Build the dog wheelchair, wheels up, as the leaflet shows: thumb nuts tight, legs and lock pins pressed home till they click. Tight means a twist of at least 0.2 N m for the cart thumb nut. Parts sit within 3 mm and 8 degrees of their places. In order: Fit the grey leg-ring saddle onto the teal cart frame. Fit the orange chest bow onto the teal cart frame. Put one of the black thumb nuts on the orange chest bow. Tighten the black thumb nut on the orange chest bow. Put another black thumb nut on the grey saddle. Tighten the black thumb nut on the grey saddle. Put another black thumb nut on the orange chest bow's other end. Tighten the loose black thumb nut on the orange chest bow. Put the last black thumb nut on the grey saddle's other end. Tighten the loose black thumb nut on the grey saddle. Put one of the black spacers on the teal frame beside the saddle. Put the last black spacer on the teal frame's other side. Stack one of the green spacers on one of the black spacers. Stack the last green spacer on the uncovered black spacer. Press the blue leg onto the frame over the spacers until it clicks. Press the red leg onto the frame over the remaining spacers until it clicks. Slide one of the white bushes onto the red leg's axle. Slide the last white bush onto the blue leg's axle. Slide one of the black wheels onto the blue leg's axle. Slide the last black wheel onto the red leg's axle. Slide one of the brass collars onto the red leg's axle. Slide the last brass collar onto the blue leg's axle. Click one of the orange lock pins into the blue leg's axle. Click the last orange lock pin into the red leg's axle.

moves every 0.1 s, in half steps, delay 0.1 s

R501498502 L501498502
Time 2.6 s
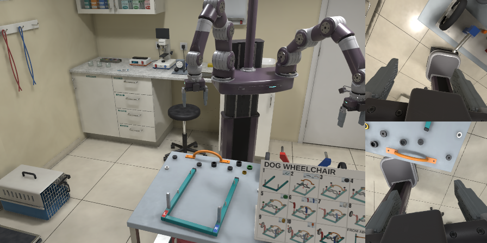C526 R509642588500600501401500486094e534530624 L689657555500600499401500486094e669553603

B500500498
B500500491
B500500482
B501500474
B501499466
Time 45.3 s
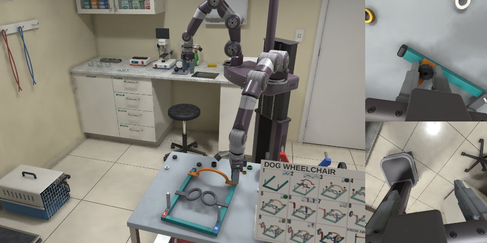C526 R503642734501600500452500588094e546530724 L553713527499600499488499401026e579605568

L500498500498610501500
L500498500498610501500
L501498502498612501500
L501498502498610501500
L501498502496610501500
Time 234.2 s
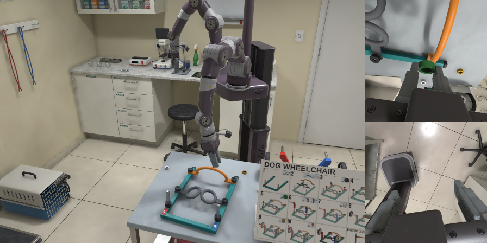C526 R481642743501600500477500597094e519531722 L528692529524596486549501587027e529573559

L419490445490572501500
L416492444489572499500
L413494440487572498500
L408496438484570496500
L404496437484568494500
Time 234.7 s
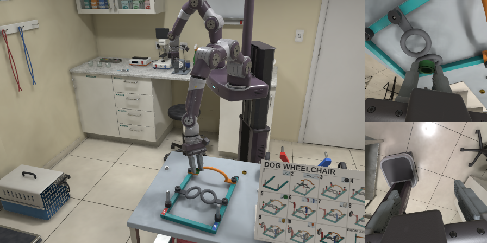C526 R481642743501600500477500597094e519531722 L504691512509593463593505536027e521577561

L402496438484564494500
L409496442486552496500
L422496450488540495500
L443496463491528498500
L466498477494516500500
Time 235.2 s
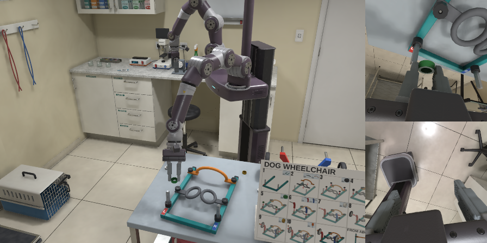C526 R481642743501600500477500597094e519531722 L482691499496588453600500492027e515585559

L483498486496508501500
L492498494
L498498499498500501500
hold
L502498499500500500500
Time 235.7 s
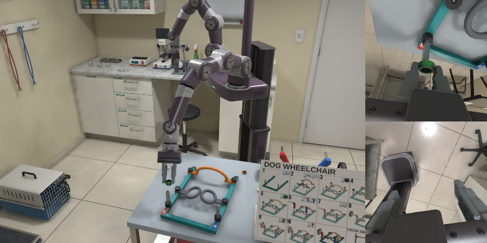C526 R481642743501600500477500597094e519531722 L478691496493587451599500487027e513588559

hold
hold
hold
hold
L503496503
L505496503
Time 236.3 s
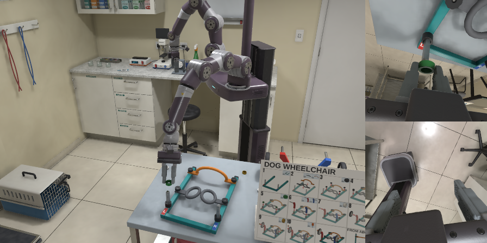C526 R481642743501600500477500597094e519531722 L478690496493587451599500487027e514588559

hold
hold
hold
L496508487
L491516471
L494516473499500502500
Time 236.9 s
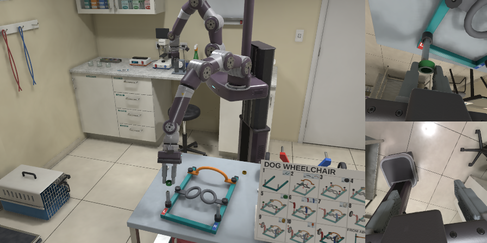C526 R481642743501600500477500597094e519531722 L478691495494587451599500487027e514590558

L496510480
L497508490
L500508500
L501506502
L502508501
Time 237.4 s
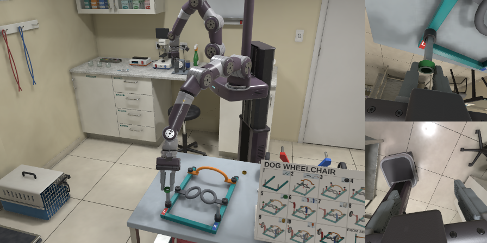C526 R481642743501600500477500597094e519531722 L477695490493587450599501487027e514596556

L502508501
L502506501
hold
hold
hold
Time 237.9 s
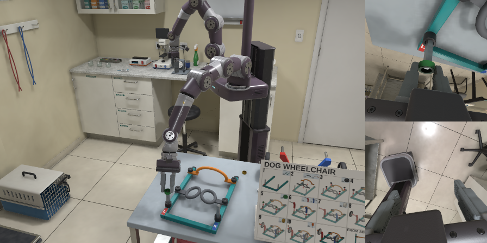C526 R481642743501600500477500597094e519531722 L477697490493586450599501487027e514598556

L501518502
L501538502
L501548502
L501546502500502500500
L501534502
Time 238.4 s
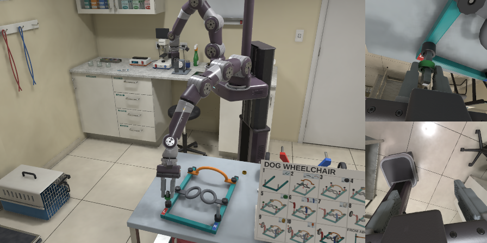C526 R481642743501600500477500597094e519531722 L477706490493587451599500487027e514606556

L502518501498500501515
hold
L501498502
hold
L501494502
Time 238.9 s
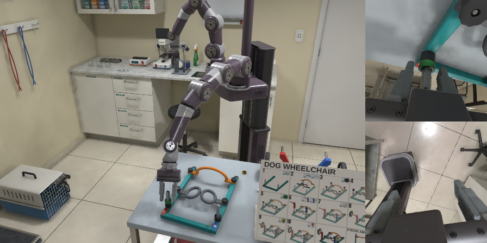C526 R481642743501600500477500597094e519531722 L477710490493586450599500486042e514611557

L502474501
L502448501
L502426501
L505416503502498499505
L519436507502494499500
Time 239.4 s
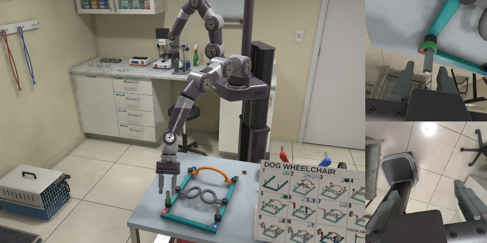C526 R481642743501600500477500597094e519531722 L477695490493586450599501487047e514596556

L536462510502488499500
L563486515502480499500
L590506521504474499500
L611516527504466501500
L621518528504458501500
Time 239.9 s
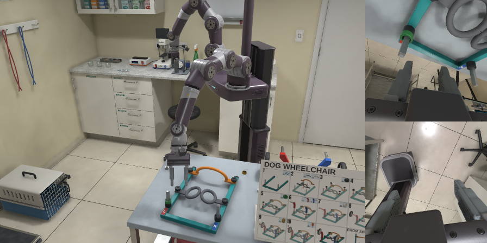C526 R481642743501600500477500597094e519531722 L492692494501587451600501503047e518587556

L626520531504452499500
L624520532504448499500
L624520532504446499500
L627520533503444497500
L627520533501442498500
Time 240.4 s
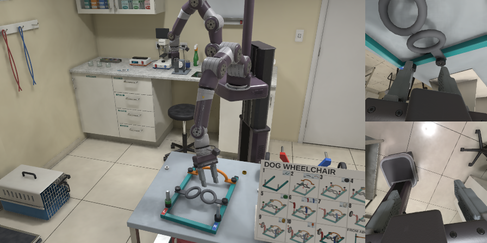C526 R481642743501600500477500597094e519531722 L526698502521589460587501549047e529585554

L625520533501442498500
L623518534501442498500
L623518534501444496500
L623518534499446496500
L622520537499448496500
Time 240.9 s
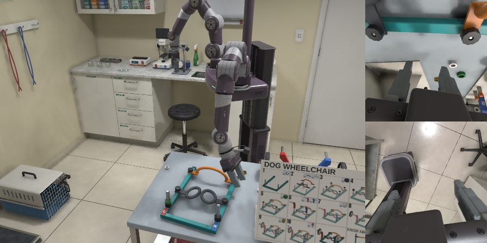C526 R481642743501600500477500597094e519531722 L563704511541589479546500589047e546588548

L621518535498452494500
L617518534500456494500
L610516532501462496500
L598514527499470496500
L571510520499480496500
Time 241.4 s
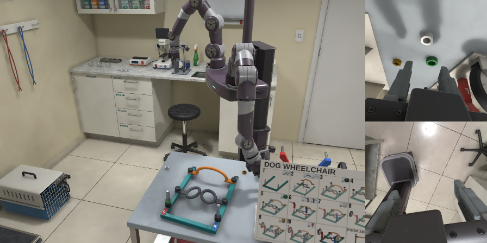C526 R481642743501600500477500597094e519531722 L593709519548587496509500600047e565594545

L546508515499488496500
L526502509
L514500504499498498500
hold
hold
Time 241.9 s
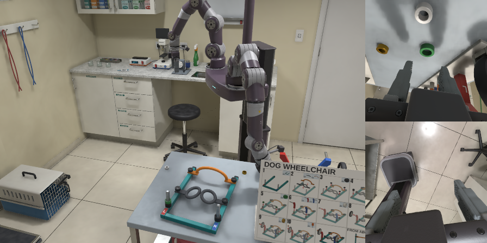C526 R481642743501600500477500597094e519531722 L600711522550587498503500600047e570595546

L501498502
hold
L501500502
L502516499
L503532497
L503534497
L502528499
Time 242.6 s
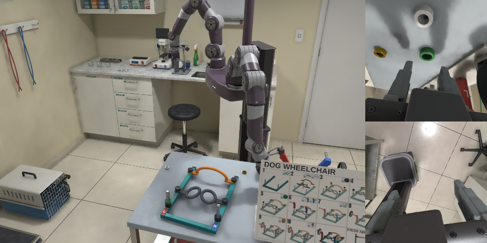C526 R481642743501600500477500597094e519531722 L601716521550587499503500600047e570601545

L501522502
L499514502
L499506502
hold
hold
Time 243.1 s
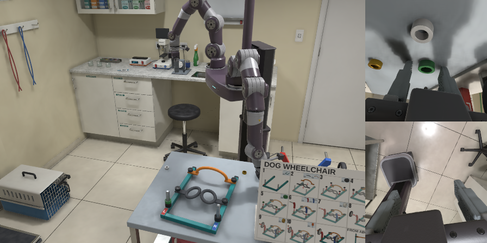C526 R481642743501600500477500597094e519531722 L601720521550587499503500600047e570605545

L500498500500500500460
L500498500500500500460
L501498502500500500461
L501498502
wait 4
L498498501
hold
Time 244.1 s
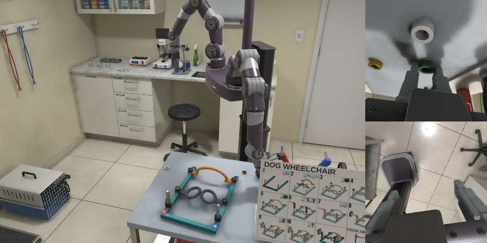C526 R481642743501600500477500597094e519531722 L601720521550587499503500600026e570605545

hold
hold
L499478502
L496456501
L486444494
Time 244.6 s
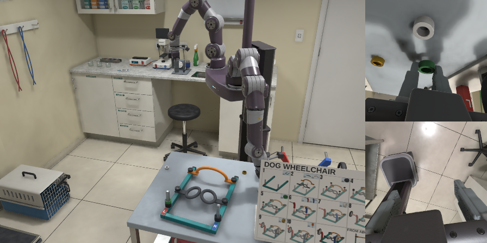C526 R481642742501600500477500597094e519531722 L600716521550587498504500600026e570600545

L473440485
L452438473
L434438461500502500500
L422440455501516504500
L416444450504534505500
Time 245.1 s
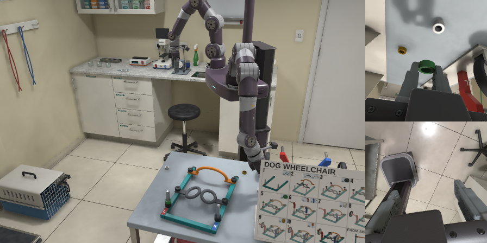C526 R481642743501600500477500597094e519531722 L586699512549587495509500600026e560586545

L413454447504550507500
L410464444502562508500
L410476444502568506500
L410486444500570506500
L411494445499572504500
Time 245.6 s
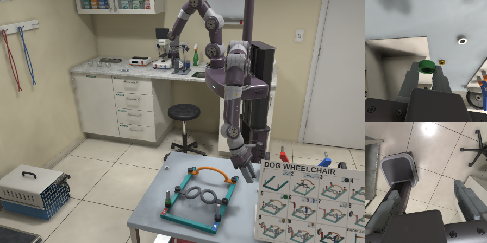C526 R481642743501600500477500597094e519531722 L564691498538589475556499583026e550580546

L410498444497572503500
L407498442496570501500
L405498441494568500500
L412498445493558498500
L428496455494544500500
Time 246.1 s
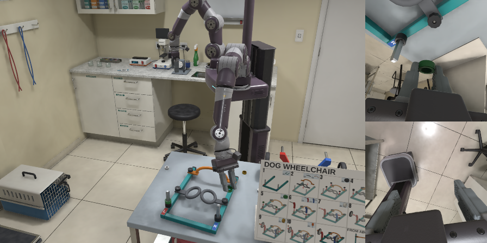C526 R481642743501600500477500597094e519531722 L536691481514588455596499528026e542583546

L448496467494528502500
L468496478496516501500
L481496487498508501500
L490496495498504501500
L496498499
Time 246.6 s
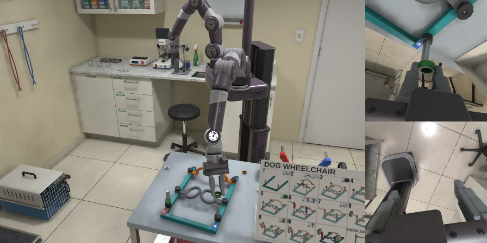C526 R481642743501600500477500597094e519531722 L527691475506587451599500513026e539586544

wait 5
L502496501
hold
hold
L503498503
hold
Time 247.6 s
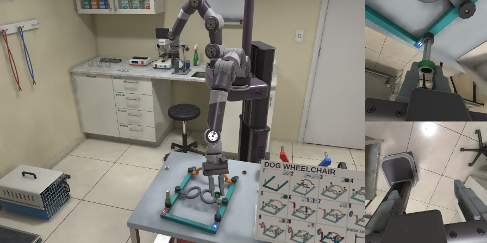C526 R481642743501600500477500597094e519531722 L527691475506587451599500513026e539586544

L502498499
L504506484500502500500
L505514469
L506514471
L504508478498500499500
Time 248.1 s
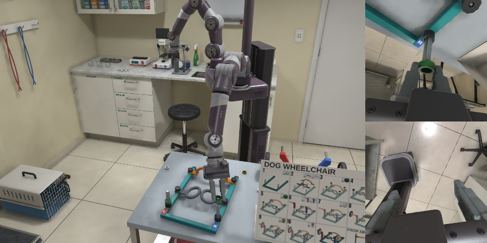C526 R481642743501600500477500597094e519531722 L528693471506587451599500512026e540589542

L503506489
L501506498
L501506502
L501506502
L501508502
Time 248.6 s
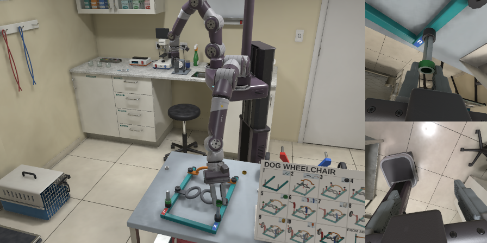C526 R481642743501600500477500597094e519531722 L528696468507586450599500512026e540594541

L501506502
hold
L503498503
hold
hold
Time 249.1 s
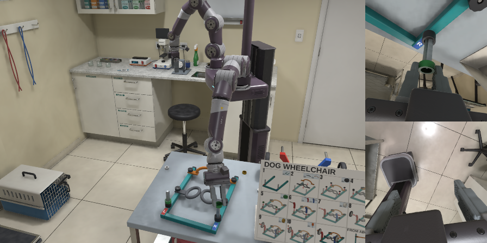C526 R481642743501600500477500597094e519531722 L528697468507586450599500512026e540595541

L501518502
L501538502
L500548500501500502500
L500548500
L501534502
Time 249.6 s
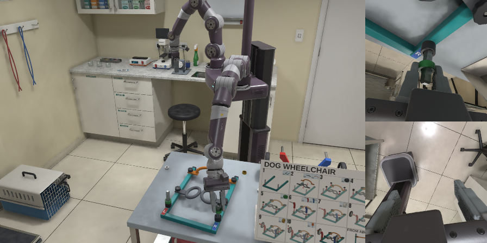C526 R481642742501600500477500597094e519531722 L528707468506587451599500512026e540605541

L501516502498500501516
L501504502
hold
hold
L501494502
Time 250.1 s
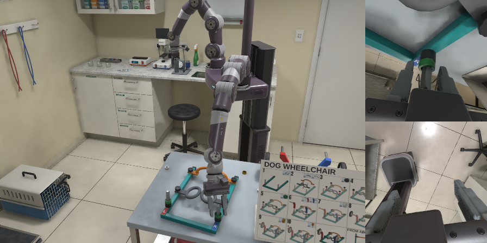C526 R481642743501600500477500597094e519531722 L528710468506587450599500512042e540608541

L502474501
L502448501
L503424503501498502500
L504414507501492502500
L514422519502482506500
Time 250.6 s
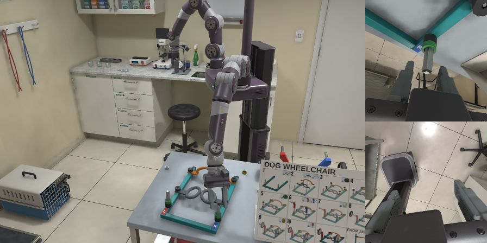C526 R481642742501600500477500597094e519531722 L528697468506586450599501514042e540598541

L527438536502470512500
L548456556501454518500
L564472575501440523500
L577486577499434525500
L583496569500428527500
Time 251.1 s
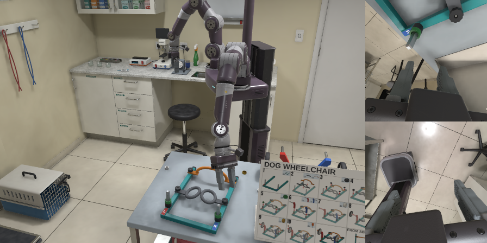C526 R481642742501600500477500597094e519531722 L539685481511588453584517551042e544579547

L585500554499428525500
L586500543499426525500
L582500538497426524500
L578502537497426524500
L576500538494426523500
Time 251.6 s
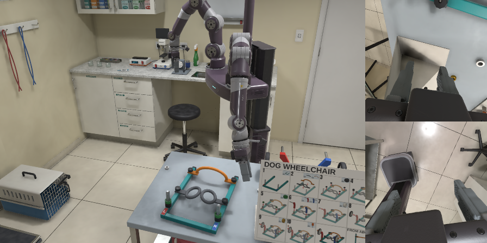C526 R481642743501600500477500597094e519531722 L564685495518591462520535592042e558574555

L575500536494428523500
L573500534494428523500e540492507
L571500535494426521500e538492507
L571498533493426519500e536494508
L568498532493428517500
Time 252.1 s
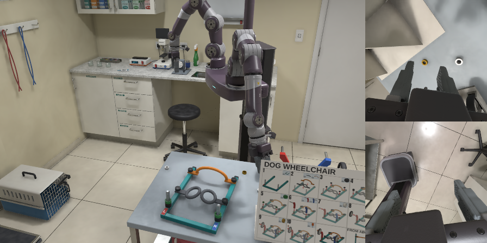C526 R481642743501600500477500597094e519531722 L584685504522593470449537578042e569572558

L568500532493428517500
L568500532491428517500
L568498532491428517500
L571498533490426516500
L571498533492428515500
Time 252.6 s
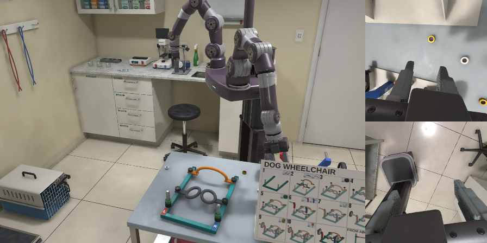C526 R481642743501600500477500597094e519531722 L603685512524595478407529521042e580572561

L571498533491428513500
L571500533491428513500
L573498534489426512500
L577498535489426512500
L582498536491428511500
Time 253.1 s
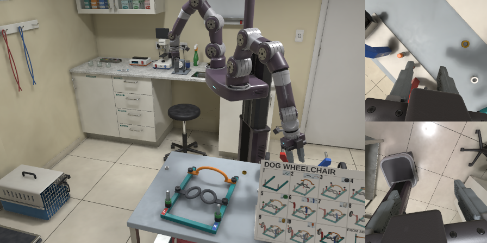C526 R481642743501600500477500597094e519531722 L622685521524596485411516458042e590572564

L587498539490428509500
L592498541490428509500
L591498539492436509500
L584498537493444506500
L563498529495462504500
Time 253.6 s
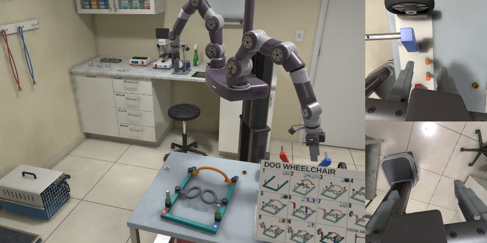C526 R482642743501600500477500597094e519531722 L649685533521598492460501408042e607575570

L539498520498478501500
L522498510499490498500
L510498505499496498500
L505498503
hold
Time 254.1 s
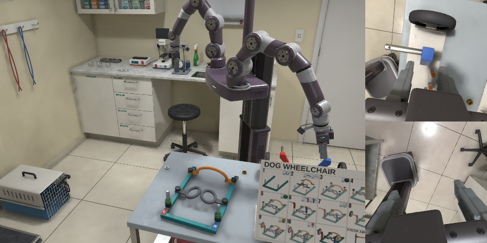C526 R481642743501600500477500597094e519531722 L655685536521598493470500404042e611576571

L498498501500500500500
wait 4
L496500501
hold
L496498501
hold
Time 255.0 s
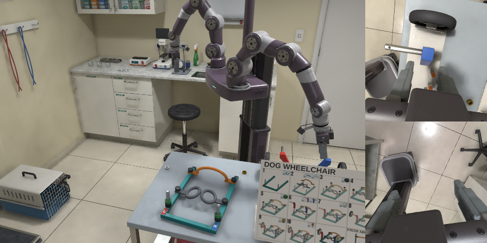C526 R482642743501600500477500597094e519531722 L655686536521598493470500404042e611576571

L498498501
hold
L500508500
L504524499
L506534498499498498500
